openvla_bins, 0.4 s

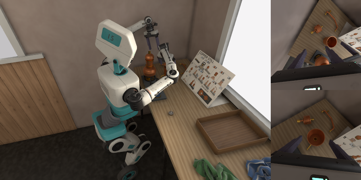R 301 -230 1515, 32 40 86, 84 30 -46, 123. L 180 -395 1551, 27 81 52, 76 15 -63, 85. Base. Camera 914, -6 -78 -62

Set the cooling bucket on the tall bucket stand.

130 129 131 128 128 128 245 128 128 128 128 128 128 170 128 128 128
